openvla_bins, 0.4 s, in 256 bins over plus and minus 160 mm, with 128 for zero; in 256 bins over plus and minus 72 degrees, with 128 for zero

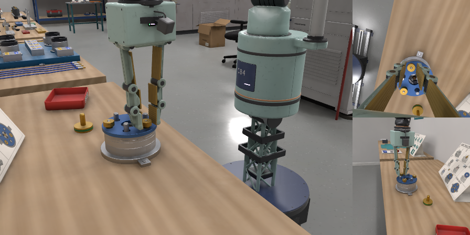R -68 -5 772, 1 93 37, -81 23 -55, 33. Camera 1231, -1 -93 -37

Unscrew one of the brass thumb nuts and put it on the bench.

128 128 128 128 186 151 48
